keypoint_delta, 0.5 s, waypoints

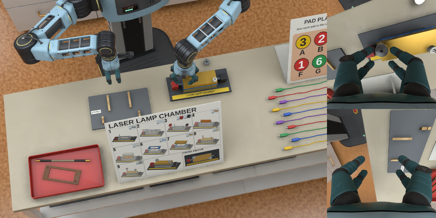R -220 1688 868, 0 100 0, 16 0 -99, 70, tips 19 -43 131, 19 43 131, -19 43 131, -19 -43 131. L 62 1732 860, 0 100 1, 100 0 -8, 34, tips 19 25 131, 19 -25 131, -19 -25 131, -19 25 131. Base. Camera 2625, -1 92 39, 100 1 0

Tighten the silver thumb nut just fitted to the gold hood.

R500500500500500500500500500t500500500i500500500m500500500r500499500 L511500501493499531505499471t500500500i500500500m500501500r500500500 B500500500
